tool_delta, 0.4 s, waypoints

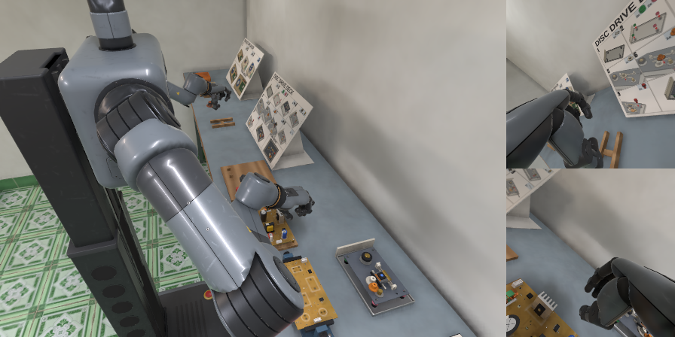R 128 614 607, 20 97 13, 87 -24 42, 23, tips 17 27 123, 25 67 124, 6 67 124, -13 40 66. L -146 564 1274, 11 94 33, -53 33 -78, 20, tips 17 -21 108, 26 -71 109, 6 -44 74, -13 -40 66. Base. Camera 714, 0 60 80, 100 0 0

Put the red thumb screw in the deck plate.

R650451493510500475501t500499500i500501500m500499500r500500500 L500500500500500500501t500500500m500500500r500500500 B500500500
